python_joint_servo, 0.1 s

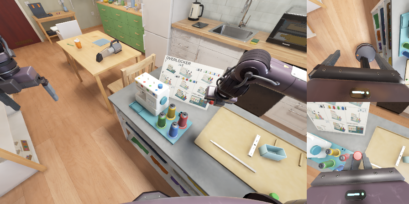R joints 90 70 -85 118 -84 -24 -23, 502 -330 286, 44 -18 -88, -36 -93 0, 27. L joints -24 138 20 97 -73 42 138, 466 383 397, -4 0 -100, 29 -96 -1, 110. Torso joints 820. Base. Head -6 48. Camera 134 -8 729, 66 -6 -75, -10 -100 0
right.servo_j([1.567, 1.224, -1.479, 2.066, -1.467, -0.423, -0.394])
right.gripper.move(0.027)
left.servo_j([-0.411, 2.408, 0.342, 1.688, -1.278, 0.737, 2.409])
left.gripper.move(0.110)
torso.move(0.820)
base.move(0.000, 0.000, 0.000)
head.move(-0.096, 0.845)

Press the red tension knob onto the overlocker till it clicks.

right.servo_j([1.724, 1.137, -1.598, 2.063, -1.438, -0.345, -0.426])
right.gripper.move(0.000)
left.servo_j([-0.404, 2.413, 0.342, 1.684, -1.285, 0.746, 2.403])
torso.move(0.816)
